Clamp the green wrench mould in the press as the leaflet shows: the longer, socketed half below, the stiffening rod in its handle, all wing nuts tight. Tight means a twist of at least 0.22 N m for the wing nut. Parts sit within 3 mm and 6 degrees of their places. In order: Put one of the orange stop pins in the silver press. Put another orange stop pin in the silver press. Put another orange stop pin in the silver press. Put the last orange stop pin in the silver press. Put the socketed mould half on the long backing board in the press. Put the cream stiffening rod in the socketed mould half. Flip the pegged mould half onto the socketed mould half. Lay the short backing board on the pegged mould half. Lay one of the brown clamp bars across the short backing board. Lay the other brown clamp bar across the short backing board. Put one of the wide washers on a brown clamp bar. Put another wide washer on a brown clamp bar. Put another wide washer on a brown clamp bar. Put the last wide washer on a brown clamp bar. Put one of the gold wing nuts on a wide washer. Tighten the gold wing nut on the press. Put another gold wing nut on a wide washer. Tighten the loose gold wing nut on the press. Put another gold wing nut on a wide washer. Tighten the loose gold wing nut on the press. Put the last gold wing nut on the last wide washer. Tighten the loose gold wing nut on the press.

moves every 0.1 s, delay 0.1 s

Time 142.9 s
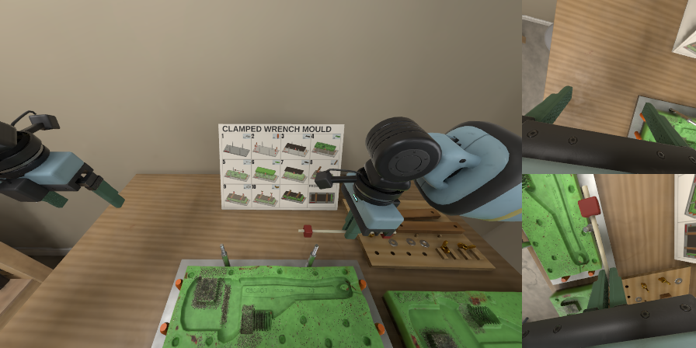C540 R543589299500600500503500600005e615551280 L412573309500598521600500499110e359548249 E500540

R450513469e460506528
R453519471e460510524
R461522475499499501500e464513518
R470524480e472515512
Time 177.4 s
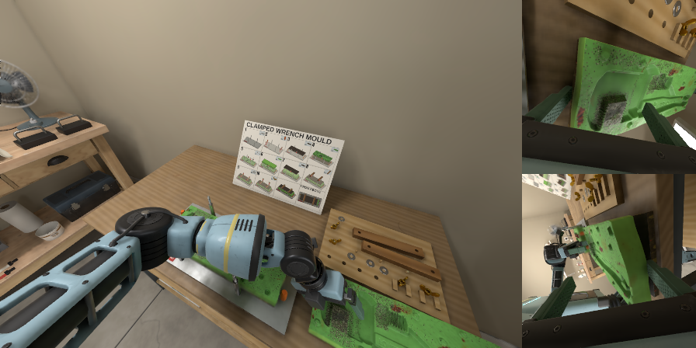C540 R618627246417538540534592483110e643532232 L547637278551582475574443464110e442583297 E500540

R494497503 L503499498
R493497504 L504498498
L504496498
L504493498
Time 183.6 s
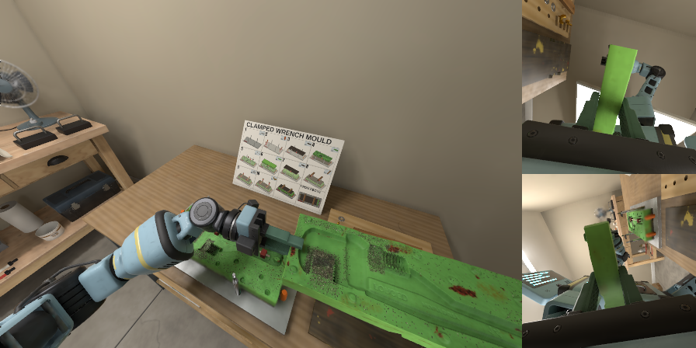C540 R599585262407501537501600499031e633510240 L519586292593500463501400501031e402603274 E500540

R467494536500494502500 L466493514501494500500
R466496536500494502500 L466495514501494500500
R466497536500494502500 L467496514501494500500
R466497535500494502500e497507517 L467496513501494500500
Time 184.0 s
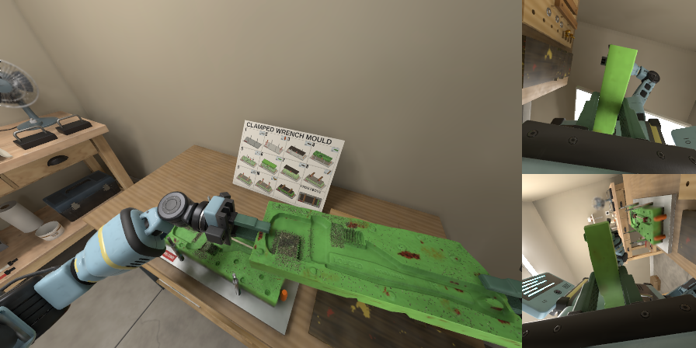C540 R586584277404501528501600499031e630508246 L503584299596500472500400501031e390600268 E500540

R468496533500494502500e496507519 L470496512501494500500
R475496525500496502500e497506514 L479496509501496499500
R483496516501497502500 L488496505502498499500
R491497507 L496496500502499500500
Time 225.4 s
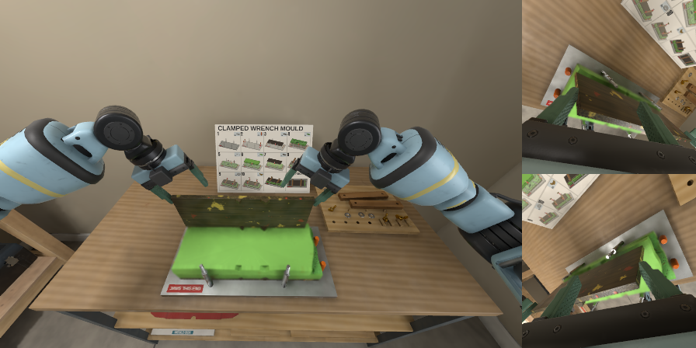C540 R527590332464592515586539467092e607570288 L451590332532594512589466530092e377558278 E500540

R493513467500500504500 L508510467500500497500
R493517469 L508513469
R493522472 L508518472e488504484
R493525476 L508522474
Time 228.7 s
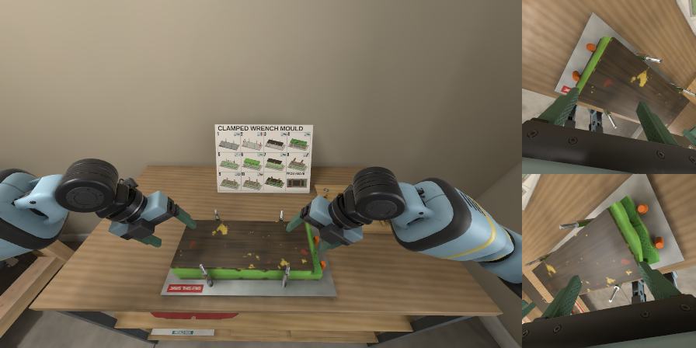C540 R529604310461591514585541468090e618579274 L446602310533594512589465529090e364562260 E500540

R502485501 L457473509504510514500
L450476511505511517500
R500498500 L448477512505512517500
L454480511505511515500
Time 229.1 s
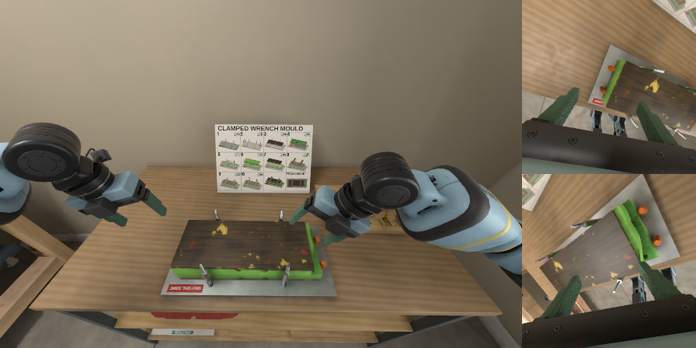C540 R530598310461591514585541468090e618576276 L424589315513598516598486510090e361554256 E500540

R500500500 L463483509504508513500
L475489507503506510500
L485493505502504506500
L492497502
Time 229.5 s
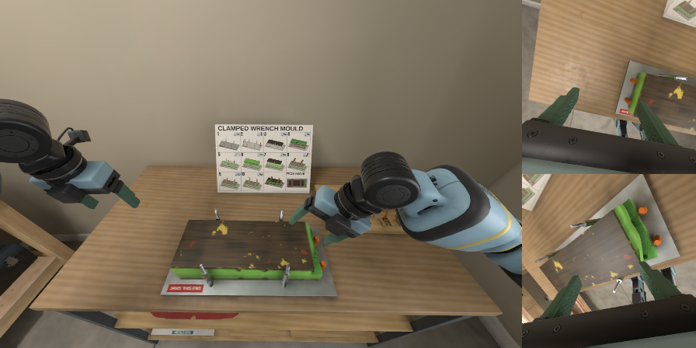C540 R530598310461591514585541468090e618576276 L413584318501598520600499500090e360552254 E500540

hold
hold
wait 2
B500500501
B501497510
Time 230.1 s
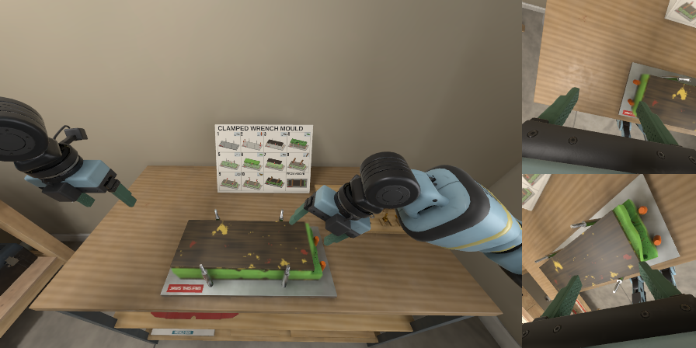C540 R530598310461591514585541468090e618576276 L411583318500598521600500499090e360551253 E500540

B502493527
B503488544
B503485556
B504483561
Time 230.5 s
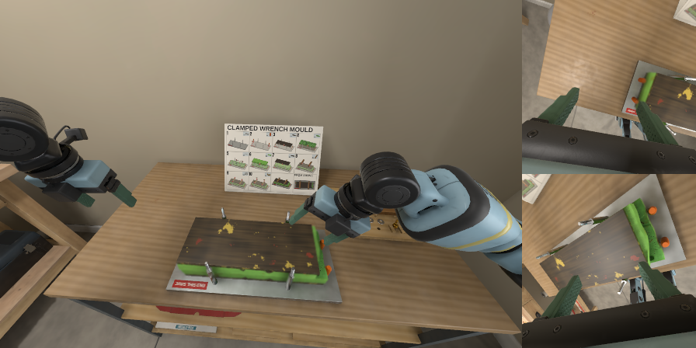C540 R530598310461591514585541468090e619576276 L411583318500598521600500499090e360551253 E500540

B504484559
B504487551
B503491537
B501495518
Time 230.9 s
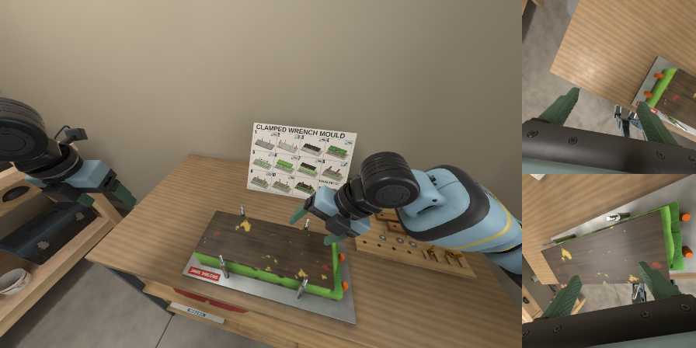C540 R530598310461591514585541468090e618576276 L411583318500598521600500499090e359551253 E500540

hold
hold
hold
hold
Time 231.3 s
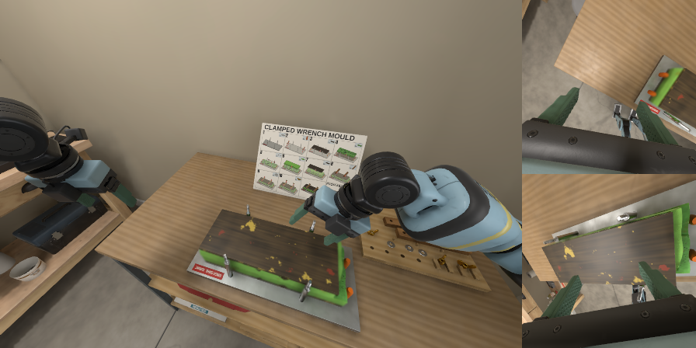C540 R530598310461591514585541468090e618576276 L411583318500598521600500499090e360551254 E500540

hold
hold
R506501501499502500460
R514503503498506499460
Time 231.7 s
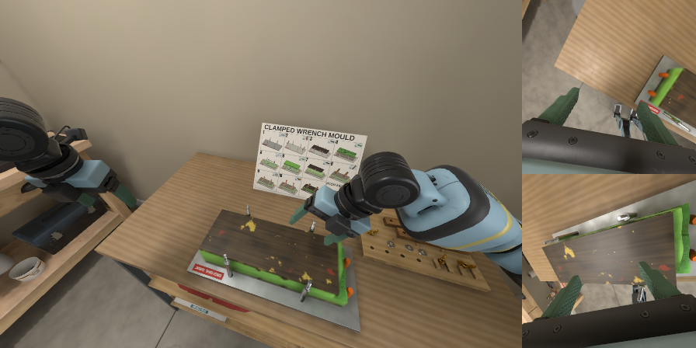C540 R530598310461591514585541468090e618576276 L411583318500598521600500499090e360551253 E500540

R527505505497511498460
R540507508496516498473
R551509510495520497500
R559511511494523496500
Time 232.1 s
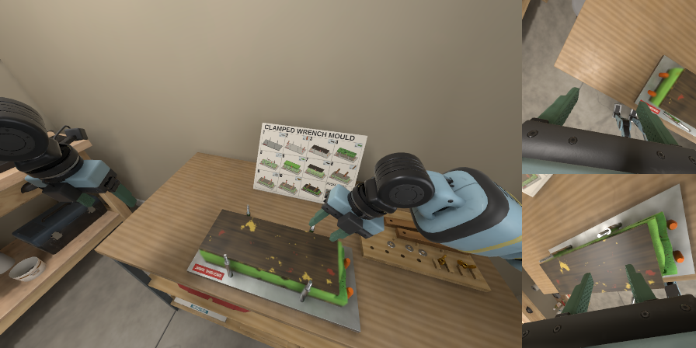C540 R541600312466593516580538453046e625574269 L411583318500598521600500499090e360551253 E500540

R561511511493524497500
R561511511493525497500
R562511512493525496500
R562512511493525496500
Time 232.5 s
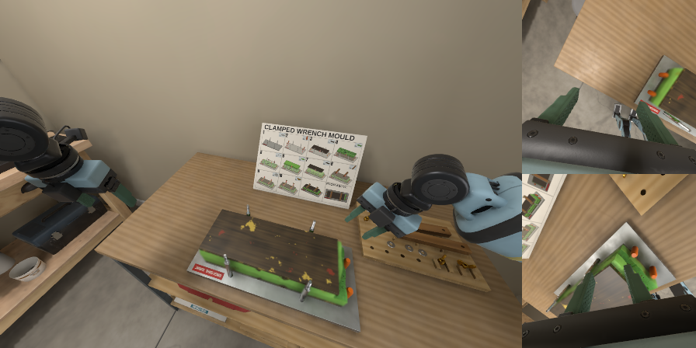C540 R571606318478596517555527421046e637568253 L411583318500598521600500499090e360551253 E500540

R562511511493525496500
R562511511493524496500e507489487
R563511511493525496500
R562511510493525495500
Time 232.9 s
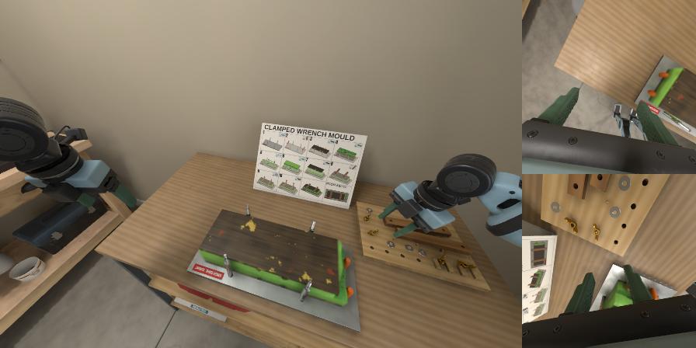C540 R595610322487598513527516405046e640565248 L411583318500598521600500499090e360551253 E500540

R561511510493524495500
R560510510494524496500
R553509509494521496500
R544508507495518497500
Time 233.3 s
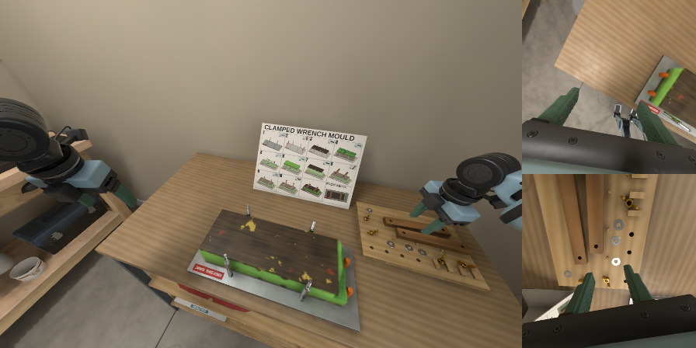C540 R623615326496600506490505401046e640564247 L411584318500598521600500499090e360551254 E500540

R530506506497512497500
R518503504498507498500
R507501502499503499500
hold
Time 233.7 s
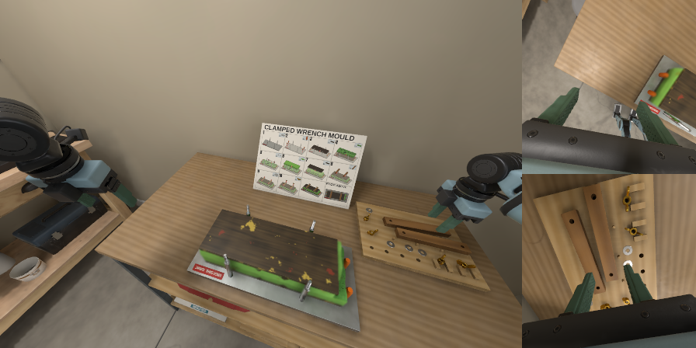C540 R637618328499600500470500405046e638566251 L411583318500598521600500499090e360551253 E500540

hold
R502505499500500499493
R506511499
R510520498
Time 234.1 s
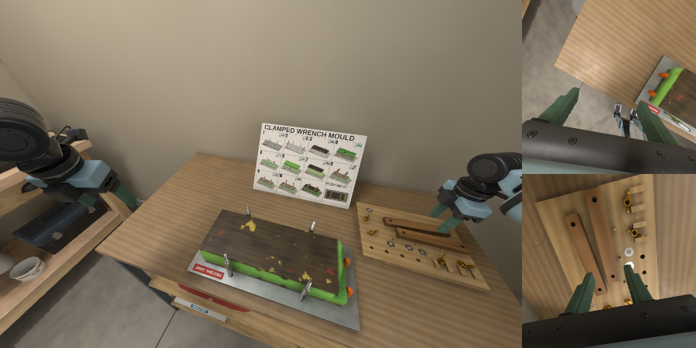C540 R638618328500600500469500405042e638566251 L411583318500598521600500499090e360551254 E500540

R513527497
R514531496e500505497
R512530497e500504498
R508527498
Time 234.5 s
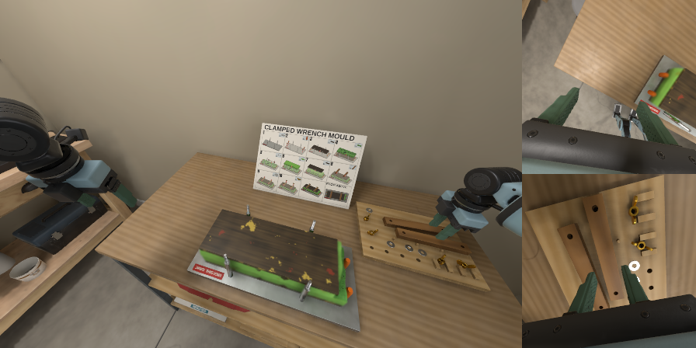C540 R643629327500600500469500405039e638568250 L411583318500598521600500499090e360551254 E500540

R503525499
R500519500501500500500
R500514499
R501507500
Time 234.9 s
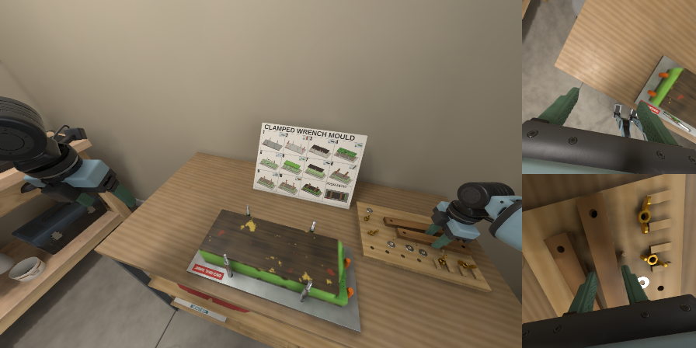C540 R645640326500600500469500405039e637571251 L411583318500598521600500499090e360551253 E500540

R500502500
hold
R500500500500500500461
R500500500
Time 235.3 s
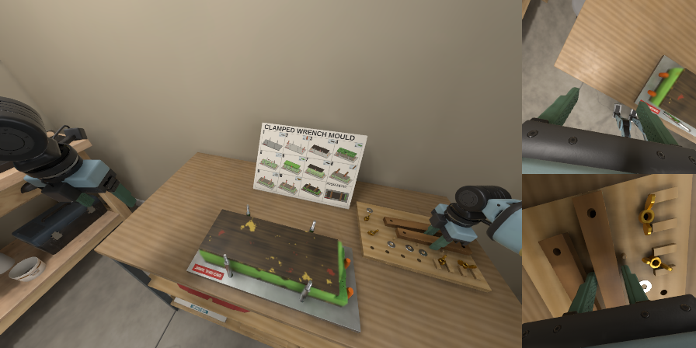C540 R645641326500600500469500405039e637572251 L411583318500598521600500499090e360551253 E500540

hold
hold
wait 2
R500492500
R499483500
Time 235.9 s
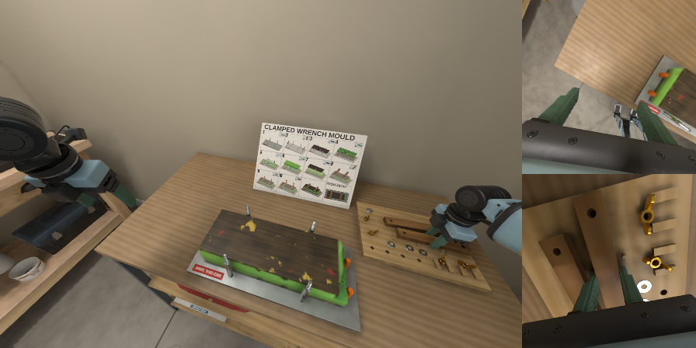C540 R645641326500600500469500405031e637572251 L411583318500598521600500499090e360551253 E500540

R495472499500499500500
R487462499500497500500
R477455497500493500500
R467451496500490500500
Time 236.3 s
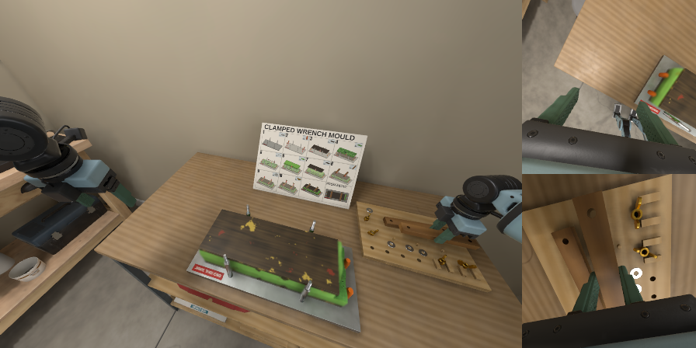C540 R641627326501600501472501404031e639566248 L411583318500598521600500499090e359551253 E500540

R461451495499489500500
R457454494499488500500
R451461493499486501500
R445470492499484501500e496496512
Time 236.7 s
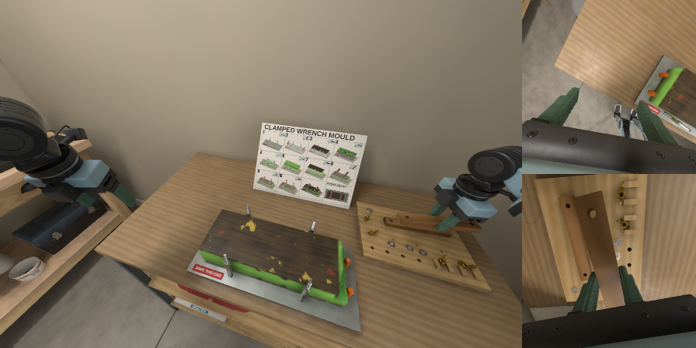C540 R626609323501600501487501401031e640563248 L411583318500598521600500499090e360551253 E500540

R441482492500483501500
R437490492500482501500
R436497491499482501500
R436499491499481500500e483509528
